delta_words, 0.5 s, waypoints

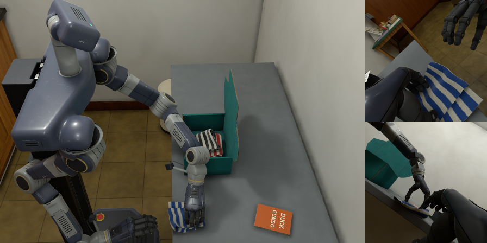R -136 1230 721, 81 53 24, 51 -85 15, 77, tips 14 1 124, 21 93 125, 4 93 125, -13 94 122, -27 92 108. L 22 1226 773, 0 100 -4, 11 3 99, 48, tips 14 -15 124, 21 -78 126, 4 -78 125, -13 -78 122, -28 -80 109. Base. Camera 2044, 0 69 72, 100 0 0

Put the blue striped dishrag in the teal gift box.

R right 0 tipaway 0 close 1t500500500i500500500m500500500r500500500l499502499 L left 19 down 3 away 1 cw 3 close 1t502500501i500501500m500501500r500500500l500500500 B500500500
